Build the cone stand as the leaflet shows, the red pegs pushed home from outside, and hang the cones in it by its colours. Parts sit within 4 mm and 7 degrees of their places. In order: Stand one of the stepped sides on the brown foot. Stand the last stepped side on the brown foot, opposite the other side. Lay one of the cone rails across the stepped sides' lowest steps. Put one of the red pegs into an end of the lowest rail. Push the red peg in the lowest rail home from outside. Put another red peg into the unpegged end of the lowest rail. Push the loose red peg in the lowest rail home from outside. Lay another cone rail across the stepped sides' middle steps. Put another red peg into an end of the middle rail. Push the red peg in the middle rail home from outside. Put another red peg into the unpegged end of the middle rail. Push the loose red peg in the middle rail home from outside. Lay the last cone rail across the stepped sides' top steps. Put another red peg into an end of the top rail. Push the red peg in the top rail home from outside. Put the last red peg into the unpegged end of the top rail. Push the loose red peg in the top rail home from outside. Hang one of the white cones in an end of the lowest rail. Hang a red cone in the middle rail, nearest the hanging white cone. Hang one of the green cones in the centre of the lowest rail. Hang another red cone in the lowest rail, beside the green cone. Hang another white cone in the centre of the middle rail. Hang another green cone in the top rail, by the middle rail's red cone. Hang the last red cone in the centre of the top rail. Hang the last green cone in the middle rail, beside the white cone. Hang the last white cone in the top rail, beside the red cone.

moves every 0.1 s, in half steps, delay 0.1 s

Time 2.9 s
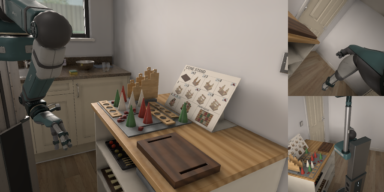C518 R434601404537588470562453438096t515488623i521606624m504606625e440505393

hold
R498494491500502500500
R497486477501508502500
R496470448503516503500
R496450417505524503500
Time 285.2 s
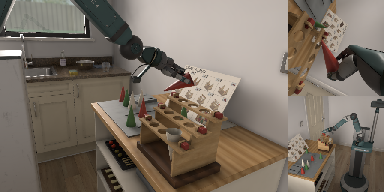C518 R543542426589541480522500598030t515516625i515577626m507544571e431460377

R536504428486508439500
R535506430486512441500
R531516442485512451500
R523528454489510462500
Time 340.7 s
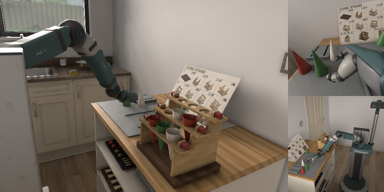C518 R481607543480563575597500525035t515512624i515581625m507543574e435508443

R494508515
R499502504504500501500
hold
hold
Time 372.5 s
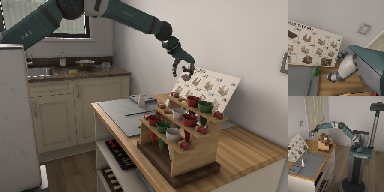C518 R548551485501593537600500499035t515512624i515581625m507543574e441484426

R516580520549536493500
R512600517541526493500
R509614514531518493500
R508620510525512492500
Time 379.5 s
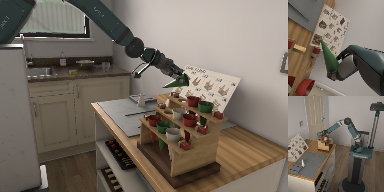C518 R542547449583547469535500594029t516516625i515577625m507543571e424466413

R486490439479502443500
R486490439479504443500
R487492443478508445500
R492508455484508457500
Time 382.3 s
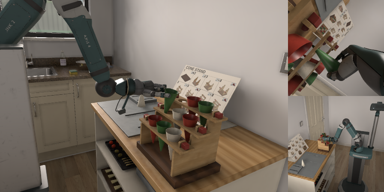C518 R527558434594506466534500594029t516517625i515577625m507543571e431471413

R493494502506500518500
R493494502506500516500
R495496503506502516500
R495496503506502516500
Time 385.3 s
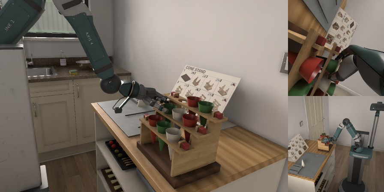C518 R527572434585539465538500593034t515513625i515580625m507543572e431471413

R470476511500496500500m500500501
R464472512500496500500
R469474511500496500500
R477480509500496500500
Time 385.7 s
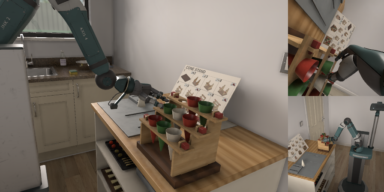C518 R522568437586539467536500593034t515513625i515580625m507543574e426467412

R488490505
hold
R500500500
hold
hold
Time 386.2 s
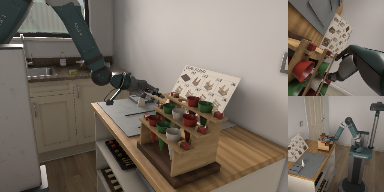C518 R518565438587539469534500594034t515513625i515580625m507543574e422465412

hold
R499502512502500507500i500501500
R497506528504498515500
R494512550510498527500
R491516572513500538500
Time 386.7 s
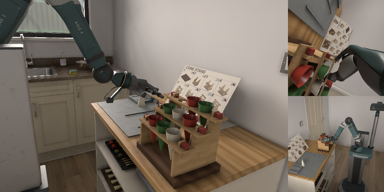C518 R518566442584546470533500594034t515513625i515581625m507543574e421465412

R490520584516502545500
R489522590517506547500
R490524592519512548500
R489522596522516546500
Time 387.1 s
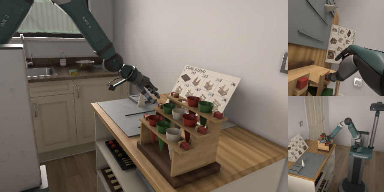C518 R515572459563573475536500593034t515513625i515581625m507543574e421465416

R489524596524522547500
R490526594524530545500
R490528592528538544500
R490530590531544541500
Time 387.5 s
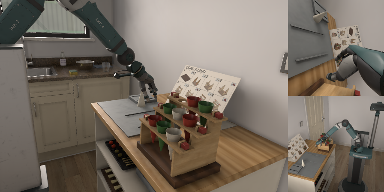C518 R513578478531593481553500585034t515513625i515581625m507543574e426471424

R489532588534548537500
R489534588537552536500
R488536585540556530500
R488538584543556527500
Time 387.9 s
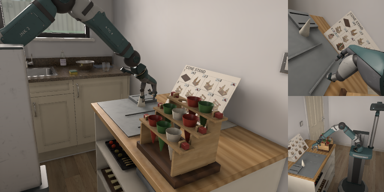C518 R510584495503600496577500564034t515513625i515581625m507543574e431479433

R485540581546552521500
R483542580547548518500
R483544580550542514500
R482544582551536510500
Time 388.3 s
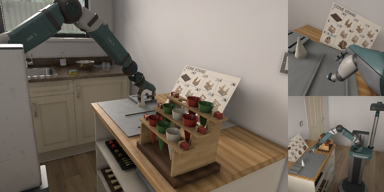C518 R506594515490593534596500527034t515513625i515581625m507543574e434487442

R483544580551530508500
R483546580550524506500
R483544578549518504500
R485542572545512501500
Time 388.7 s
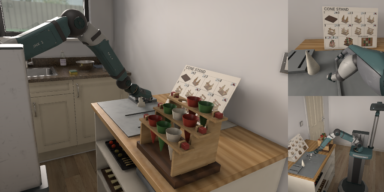C518 R503603534495574567600501507034t515513625i515581625m507543574e435498451

R487532554535508500500
R492520533523504499500
R496508516513502499500
hold
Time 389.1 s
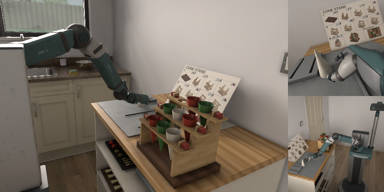C518 R500608545498558581600500502034t515513625i515581625m507543574e436511458

hold
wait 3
R502500500
hold
hold
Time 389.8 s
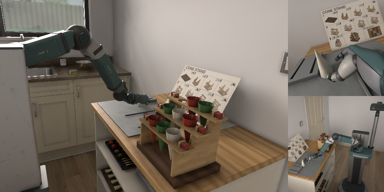C518 R501608545499557582600500502034t515513625i515581625m507543574e436512458

R500498498
hold
hold
R499510514500498500500
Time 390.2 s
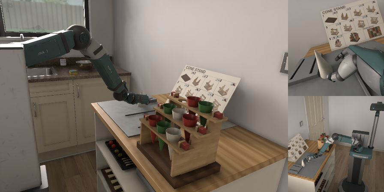C518 R501608545499557582600500502034t515513625i515581625m507543574e436512458

R498518526
R496524534500496500500
R498524534500496500500
R499524531500496500500
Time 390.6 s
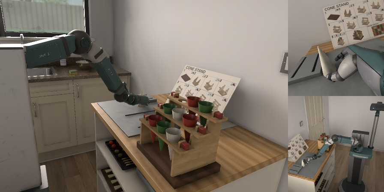C518 R500612550497557582600500504034t515513625i515581625m507543574e436516460

R498518526
R498510516
hold
hold
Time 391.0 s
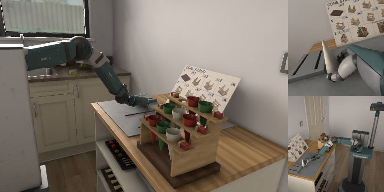C518 R500615555496557582600500505034t515513625i515581625m507543574e436522462

R500500498t500505500i500495500
hold
Rt500505500i500495500
Rt500500499i500495500
Rt500501500i500498500
Rt500502500m500500499
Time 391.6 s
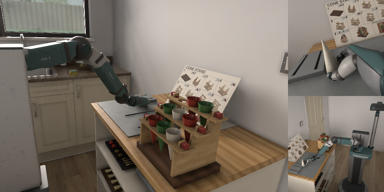C518 R500615555496557582600500505029t515516625i515577625m507543574e436522462

Rt500503500m500500498
R500496500t500504500i500498500
R500490500
R500478500
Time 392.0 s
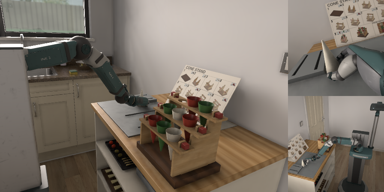C518 R500614555496557582600500505028t515517625i515577626m507543572e436522462

R500462500
R500436500
R500412500
R498398500
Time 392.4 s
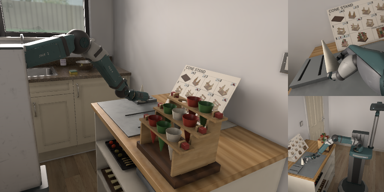C518 R500604555496557582600500505028t515517625i515577626m507543572e435516461

R498400500
R500420502
R500448502
R498476501
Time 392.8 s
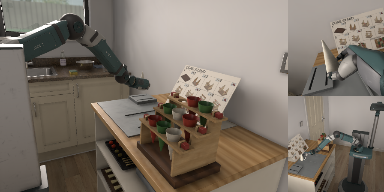C518 R500586555496557582600500505028t515517625i515577626m507543572e431502457

R498492501
hold
hold
R506494491494498499500
R511488478484498498500
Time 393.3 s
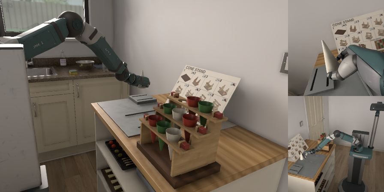C518 R500584555496557582600500505028t515517625i515577626m507543572e430500456

R520476460471494499500
R528468445462492497500
R534460434456486495500
R537460431452482495500
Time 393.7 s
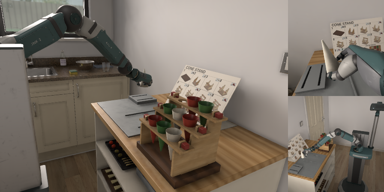C518 R504580547494571570600500509028t515517625i515577626m507543572e430494451

R539460431450474492500
R540460429451470488500
R538462429452462486500
R535462430453456482500
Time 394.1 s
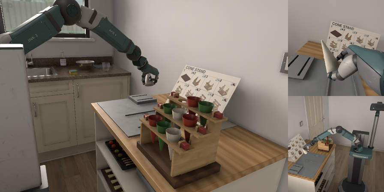C518 R512572531490591540597499526028t515517625i515577626m507543572e432488445

R535464430454452479500
R533464430457448475500
R532464427460446472500
R532464427462446468500
